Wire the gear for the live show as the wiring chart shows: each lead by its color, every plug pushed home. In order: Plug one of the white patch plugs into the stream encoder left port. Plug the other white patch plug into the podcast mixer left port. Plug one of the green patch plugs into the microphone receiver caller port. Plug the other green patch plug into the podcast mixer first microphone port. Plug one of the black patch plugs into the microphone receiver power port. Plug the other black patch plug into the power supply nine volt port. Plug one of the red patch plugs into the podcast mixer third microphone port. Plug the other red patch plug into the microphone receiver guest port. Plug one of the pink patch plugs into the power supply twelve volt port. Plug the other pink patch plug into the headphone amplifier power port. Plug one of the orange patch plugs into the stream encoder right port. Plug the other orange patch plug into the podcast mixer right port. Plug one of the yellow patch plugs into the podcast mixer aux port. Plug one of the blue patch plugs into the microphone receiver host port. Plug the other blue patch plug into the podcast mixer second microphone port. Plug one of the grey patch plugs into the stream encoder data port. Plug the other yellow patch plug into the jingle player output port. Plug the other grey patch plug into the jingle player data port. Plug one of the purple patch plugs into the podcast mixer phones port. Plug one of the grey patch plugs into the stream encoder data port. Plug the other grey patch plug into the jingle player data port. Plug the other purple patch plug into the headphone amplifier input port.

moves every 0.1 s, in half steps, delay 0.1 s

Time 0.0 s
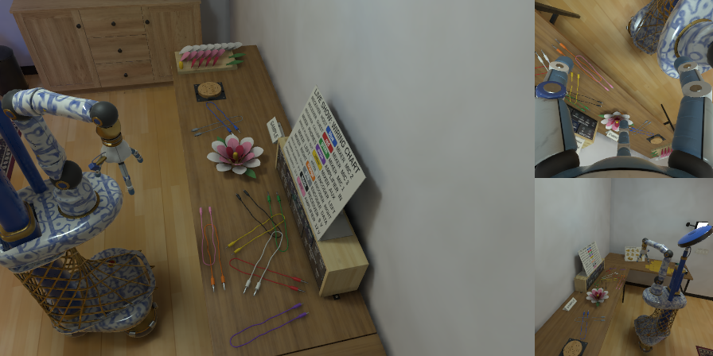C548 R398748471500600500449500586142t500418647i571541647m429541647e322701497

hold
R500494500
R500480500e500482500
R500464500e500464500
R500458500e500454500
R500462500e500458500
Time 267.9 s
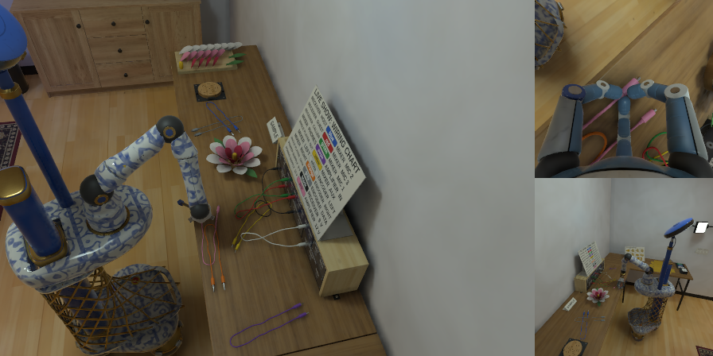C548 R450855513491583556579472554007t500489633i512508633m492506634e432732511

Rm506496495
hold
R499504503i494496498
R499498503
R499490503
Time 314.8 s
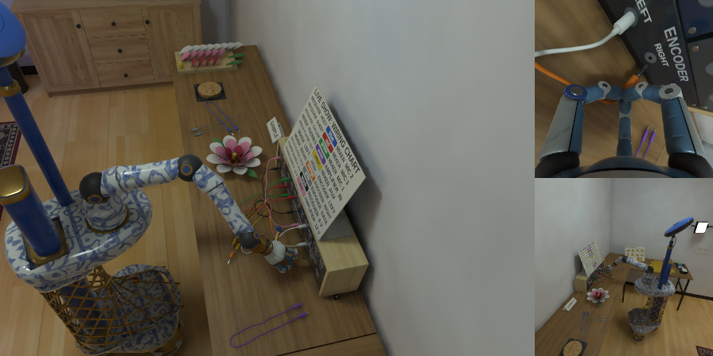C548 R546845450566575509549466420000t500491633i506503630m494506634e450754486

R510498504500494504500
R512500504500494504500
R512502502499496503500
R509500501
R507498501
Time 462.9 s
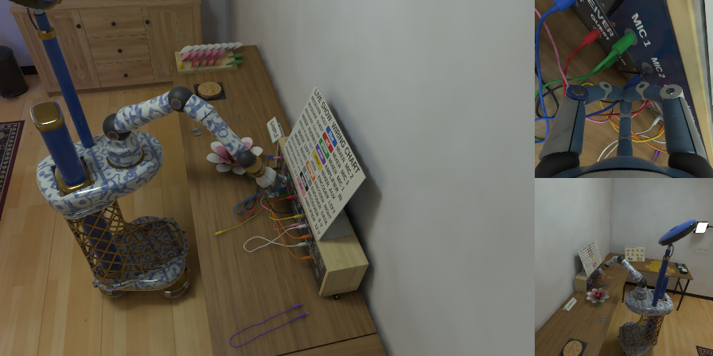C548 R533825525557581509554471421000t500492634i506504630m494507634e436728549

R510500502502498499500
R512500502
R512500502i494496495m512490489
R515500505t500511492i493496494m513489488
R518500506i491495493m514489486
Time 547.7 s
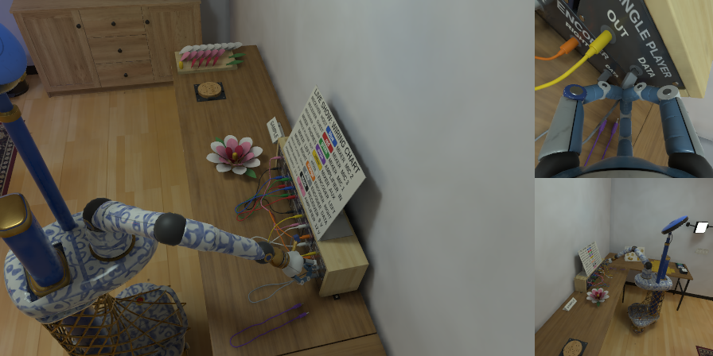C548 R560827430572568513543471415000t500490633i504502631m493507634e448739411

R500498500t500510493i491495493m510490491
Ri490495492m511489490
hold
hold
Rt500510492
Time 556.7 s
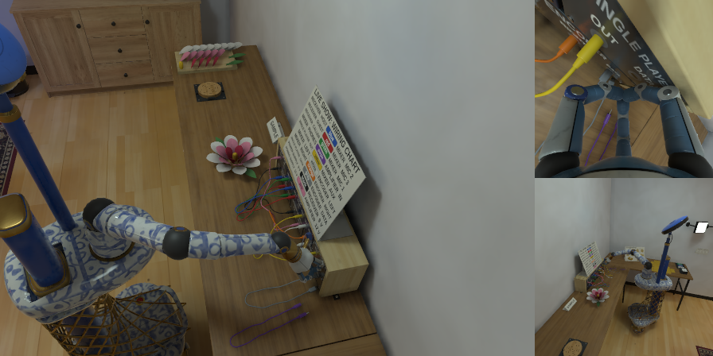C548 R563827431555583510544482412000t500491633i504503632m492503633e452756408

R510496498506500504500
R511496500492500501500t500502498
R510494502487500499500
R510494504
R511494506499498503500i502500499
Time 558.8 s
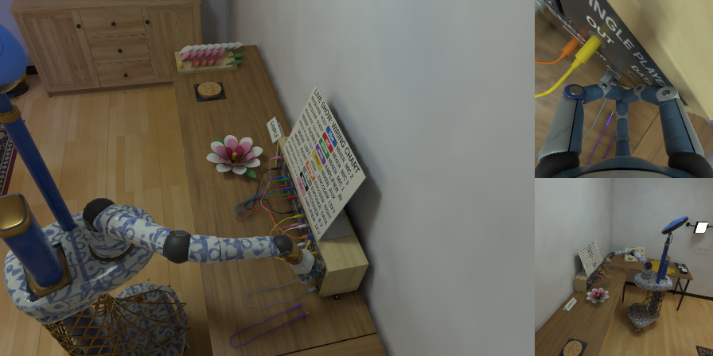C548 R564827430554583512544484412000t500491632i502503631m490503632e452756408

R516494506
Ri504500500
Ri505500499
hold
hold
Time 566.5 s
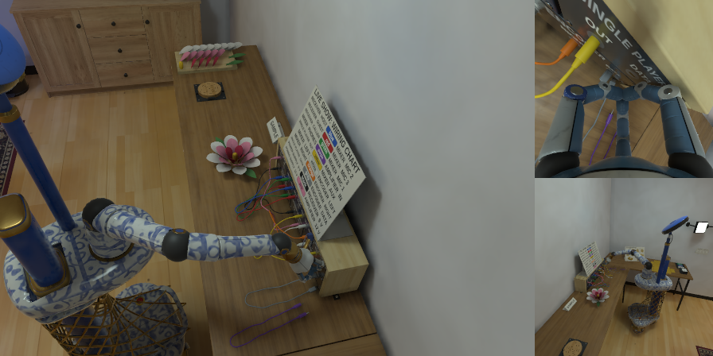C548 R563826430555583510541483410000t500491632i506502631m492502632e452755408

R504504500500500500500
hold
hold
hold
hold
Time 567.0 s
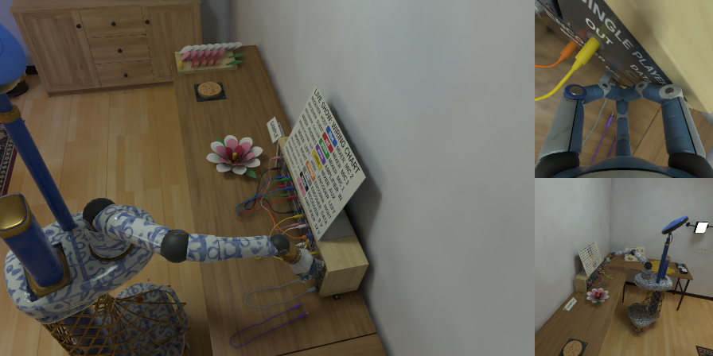C548 R563827430557582510540483410000t500491632i507503631m492502632e451754407

hold
Rm503498498
R505500502499500507500t500502499
R505498502499498509500
R505498502498498512500
R505498502498498512500
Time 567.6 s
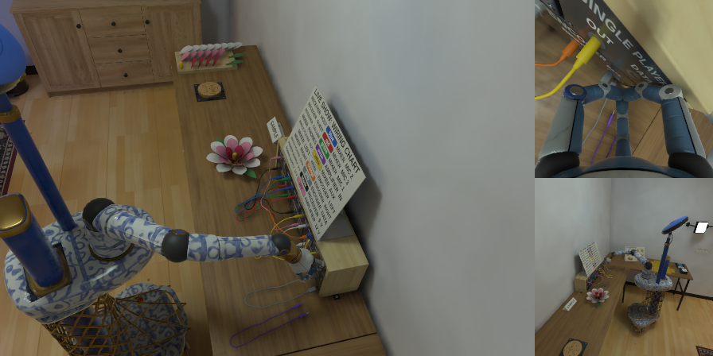C548 R563826430553584510542484410000t500491632i506503631m492502632e452755408

R510500502
R512500504
R515502505499500507500
R518502506
R519502505
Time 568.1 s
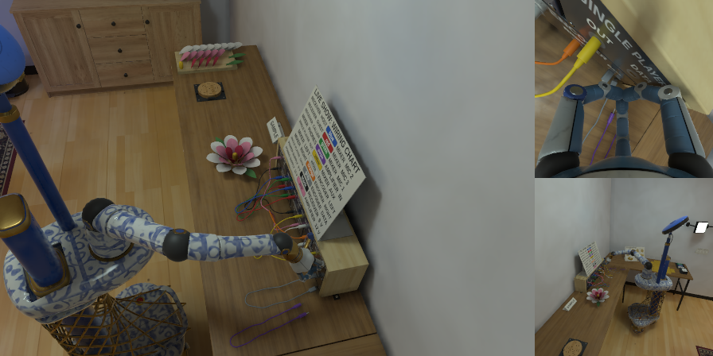C548 R563826430553584510541485410000t500491632i505503631m492501632e452755409

hold
R504504500499500503500
R504504500499500503500
hold
hold
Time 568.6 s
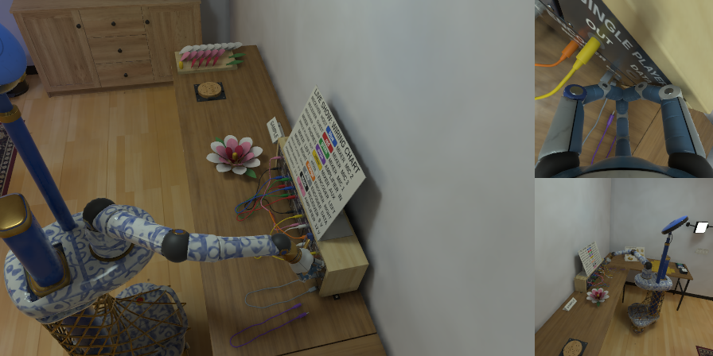C548 R563827430555583510541484410000t500491632i506503631m492502632e452754408

hold
hold
R490500498t500500499i503501500m501499499
R474500494498496505500t500493500i509504501m495503500
R459498491495492504500t500485501i514507502m488507501
R455494491494486502500t500484501i513508502m487508501
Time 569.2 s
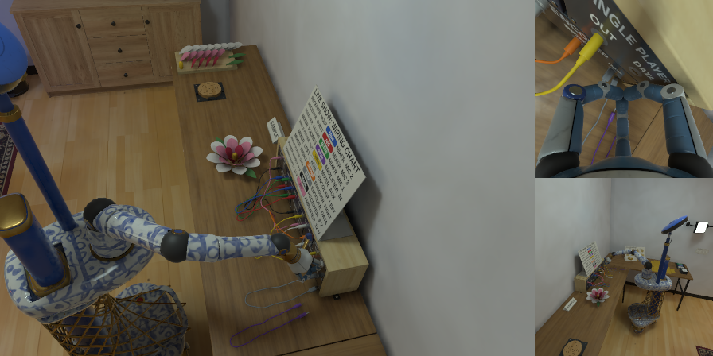C548 R560827430554584510543483411007t500487632i511505631m490503632e449751404

R454492489492482501500t500490500
R454492489491480499500t500497499i503503500m496504500
R453492492490480498500
R455492491490482498500t500501500
R464494491493484499500
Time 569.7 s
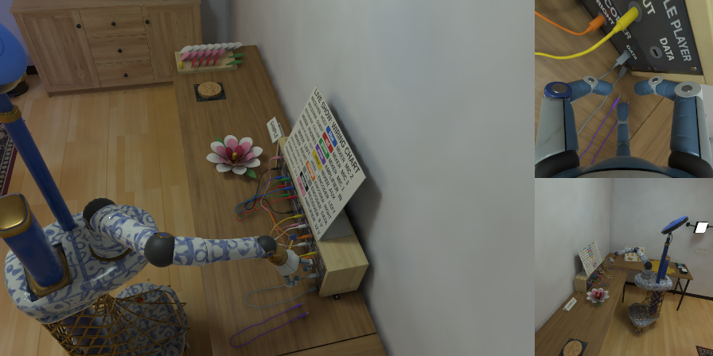C548 R546824427553584512557475422032t500475632i521512633m479511633e440743396

R475494493496488500500t500501500i499500500
R486498497t500501500
Rm501501500
Rt500501500
hold
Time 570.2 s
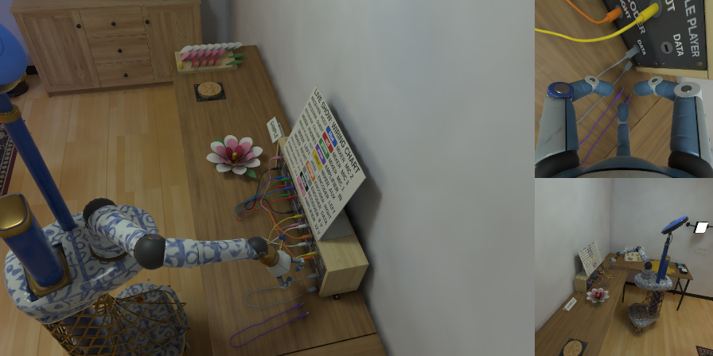C548 R543824426553584513561473425031t500476632i520512633m480511633e437742394

R502502499500498500500t500497500i503502500m497502500
R511514495500494500500t500495500i505503500m495503500
R522528491500490500500t500495500
R532538489499486498500
R538544486498484496500
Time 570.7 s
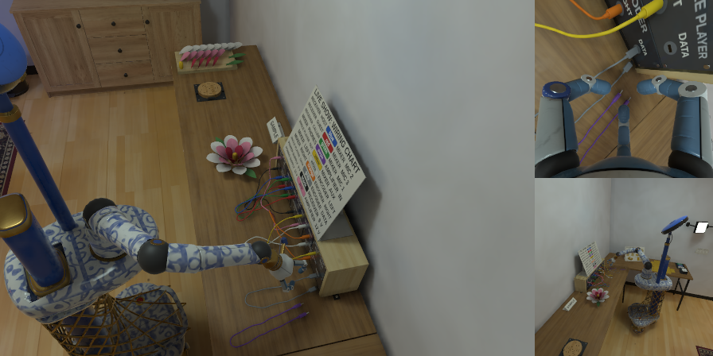C548 R547829425552584517566473430041t500471632i525514633m475514633e440750393

R537546485501484497500
R537546485501484497500
R531540487498486496500
R522530491498490496500
R513516495499494498500
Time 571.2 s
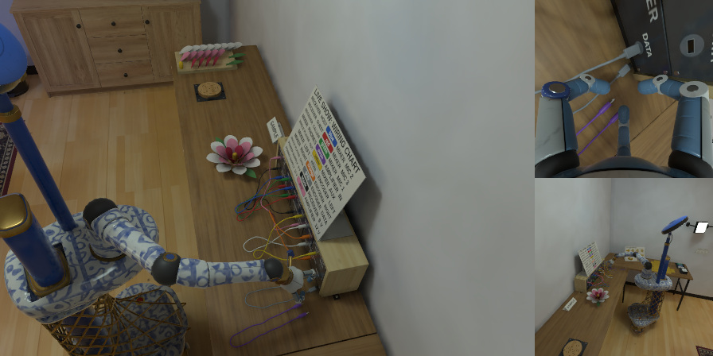C548 R555840422551583524574472439042t500471632i525515633m475514633e445767395

hold
hold
hold
hold
hold
R506506504t500507500i496497500m505497500
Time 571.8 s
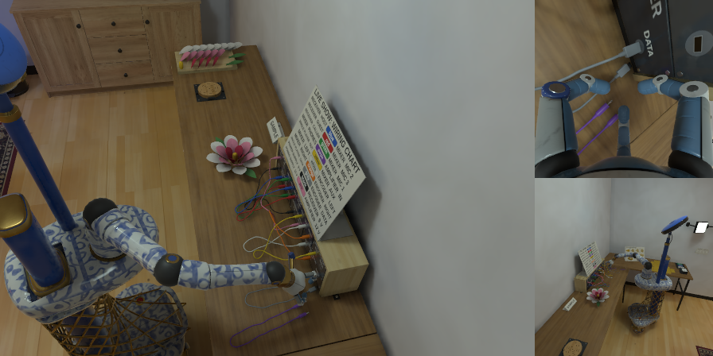C548 R556840421551583524575472440042t500471632i525515633m475514633e446768395

R512512508
R515514511502502499500i496498500m505497500
R515512511t500499500i499500499m502499499
R514512507t500502498i494497497m505497497
R512512508t500498500i499500500m501500500
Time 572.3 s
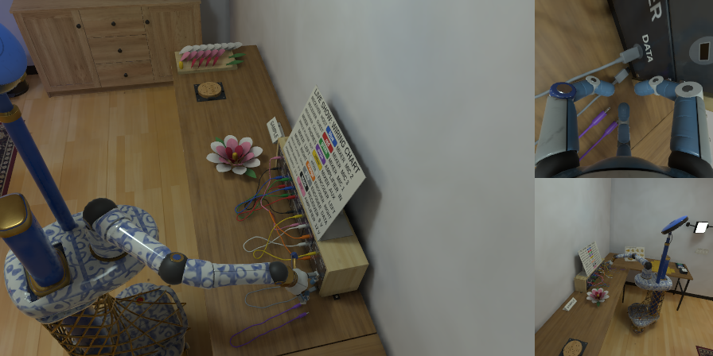C548 R560844423551582525574472439030t500477632i521512632m481511632e449772399

R509514507t500502499i495497498m505497498
R509512505t500500501i500500501m499501501
R509512505500502500500t500503499i497498499m503498498
R508512503t500500501i501501502m498501501
R503514503m498501501
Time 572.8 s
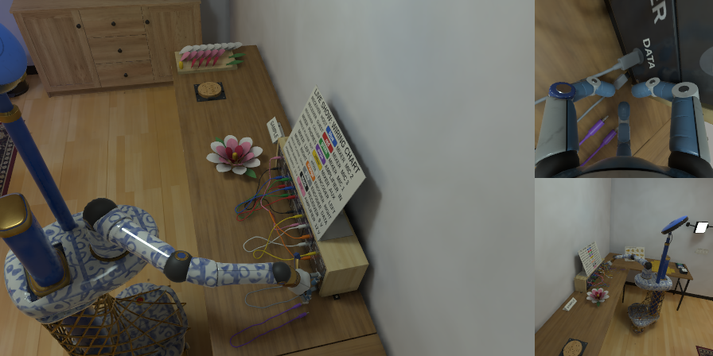C548 R562847425551583524574472439024t500479632i517510631m484510631e451775403

R503514501
R501514502
R501514502i501500500
R500514500
R500514500
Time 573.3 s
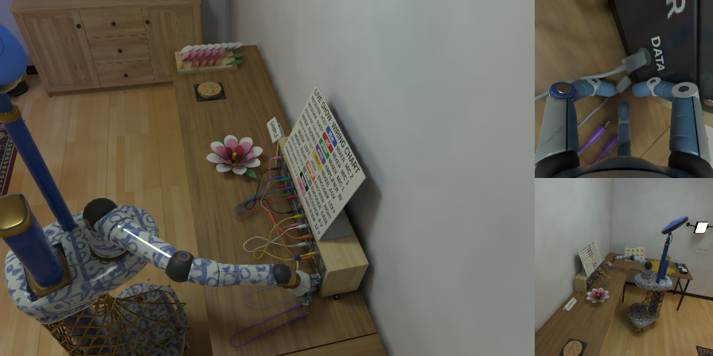C548 R562851425551582524574472439027t500478633i519511633m481511632e452778404

hold
hold
hold
R500502500
R500506500
R500508500
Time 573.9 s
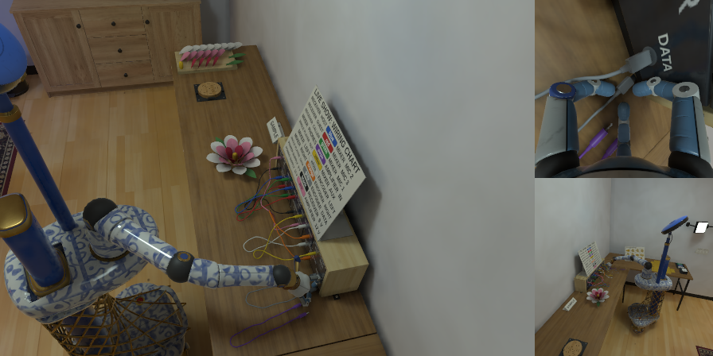C548 R562853425551582524574472439027t500478633i519511633m481511632e452779404

R502508499
R500508500
R500510500
R500510500
R500510500
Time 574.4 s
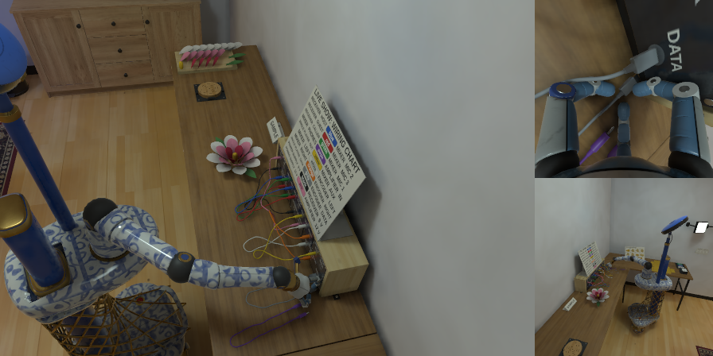C548 R562855425551582524574472439027t500478632i519511633m481511632e452780405

R500500500
hold
Rt500499501
hold
hold
hold
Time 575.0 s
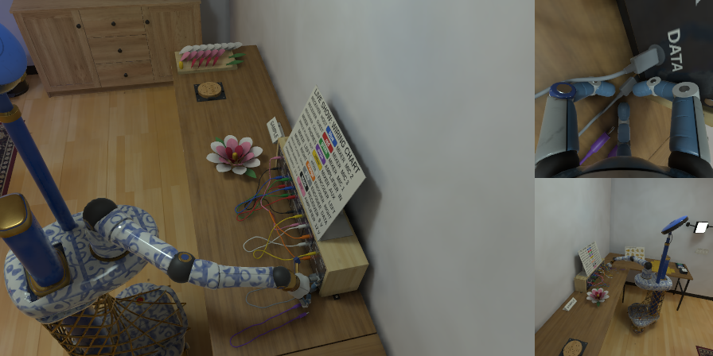C548 R562855425551583524574472439027t500478633i519511633m481511632e452780405

R499504498t500504500i496498500m503498500
R499506498t500505500m504498501
R500508500t500505500i496497500m504498500
R502508499t500504500i495497500m504498500
R502508499t500504500m504497500
R502510499t500504500i495498500m504497500
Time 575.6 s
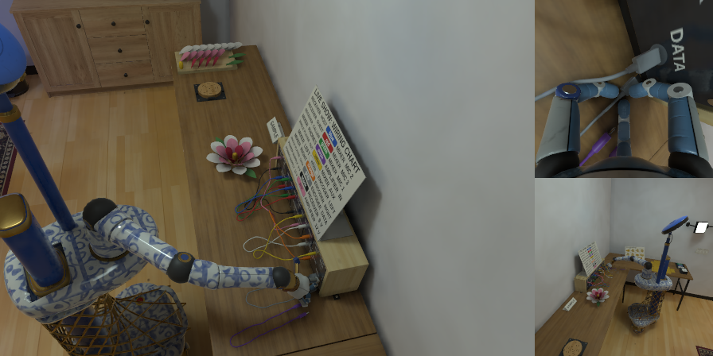C548 R562855425551583524574473439014t500485632i513507633m487508633e452781405

Rt500504500i495497500m504497500
Rt500504500i495497500m504497500
Rt500504500i495497499m504497500
R502508499t500504500i495497499m504497500
Rt500502498i496498497m503497497
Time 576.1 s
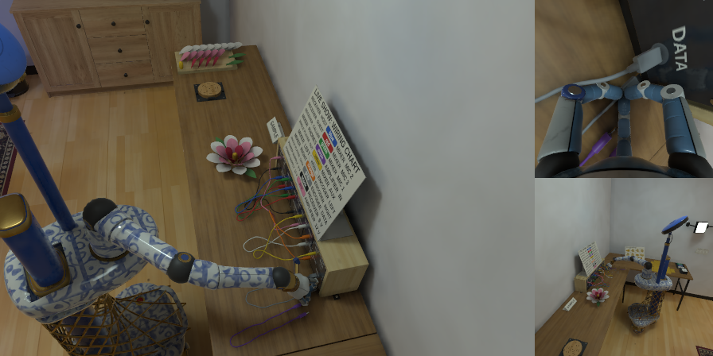C548 R562855425551582524574472439004t500489633i508504633m491506633e452781404

Rt500507495i490495493m509494493
R503504501t500511492i486492488m514492488
R500498500i487493491
R495492498
R486484493t500509494i490495494m512492490
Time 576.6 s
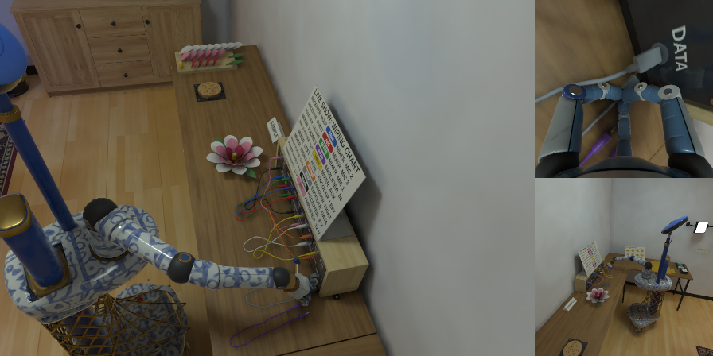C548 R562855425551583524574472439001t500490633i505502630m492506633e451780404

R473480487t500507495i492496495m510493492
R465476484t500508495
R471456488t500508494i491495494m511493491
R485432495t500509494i490495493m512492490
R496416500t500510492i489494491m514491488
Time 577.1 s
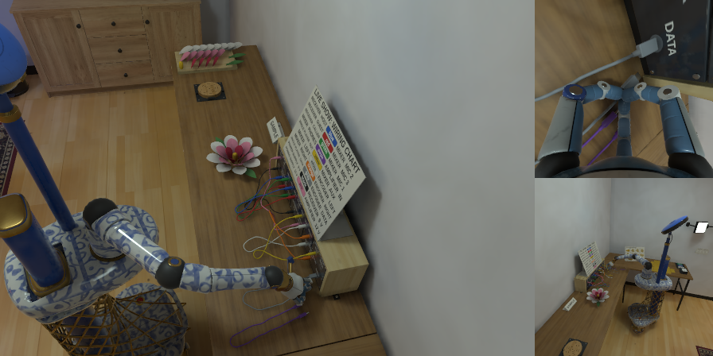C548 R555845422552582524574472439001t500490633i505502631m492505633e446770395

R500418500t500511492i488494491
R500434500t500509493i490495492m513492489
R500450500t500508494i492496494m511493491
R500474500
hold
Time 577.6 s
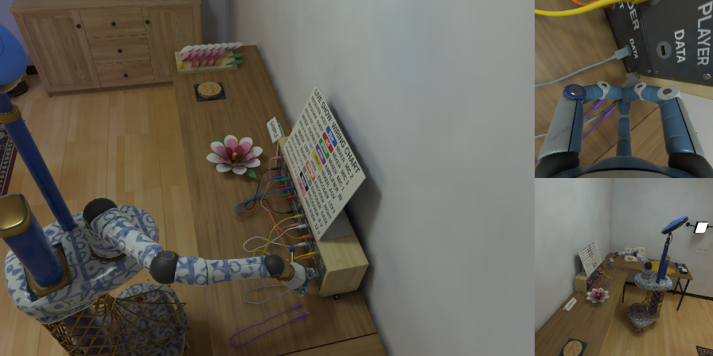C548 R555829422551582524574472439000t500490633i505502631m492505633e444762394

hold
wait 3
R501500502
hold
hold
hold
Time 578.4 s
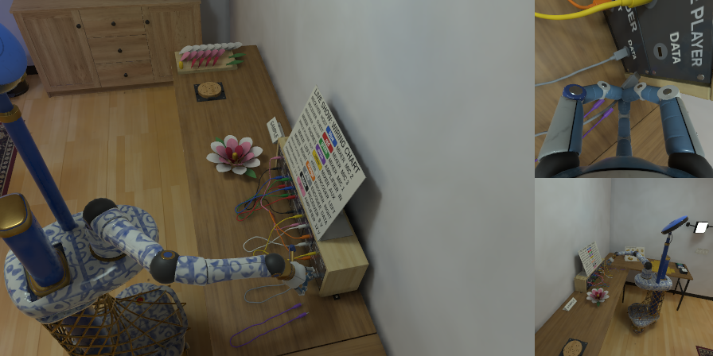C548 R555830422551582524574472439001t500490633i505502631m492505634e444762394

R498496505501504497500
R498492512502510495500
R497488519505518491500
R497484525506522489500
R496482528505524487500
